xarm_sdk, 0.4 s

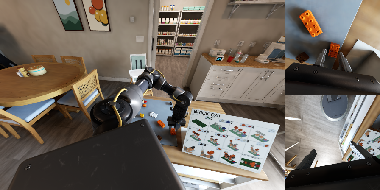R 364 -130 369, 0 0 -100, 0 100 0, 110. L 443 348 52, 0 0 -100, 90 -44 0, 39. Base. Head 67 39. Camera 83 79 690, 30 72 -63, 92 -39 0
right.set_servo_cartesian([364.2, -129.6, 369.5, 180.0, 0.0, -180.0])
right.set_gripper_position(850)
left.set_servo_cartesian([443.4, 348.1, 52.5, 179.9, 0.0, 64.2])
left.set_gripper_position(298)
base.move(0.0, 0.0, 0.0)
head.move(67.1, 38.9)

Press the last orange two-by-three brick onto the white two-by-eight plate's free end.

right.set_servo_cartesian([364.4, -129.4, 369.4, 180.0, 0.0, -180.0])
left.set_servo_cartesian([447.6, 347.5, 33.4, 179.9, 0.0, 64.1])
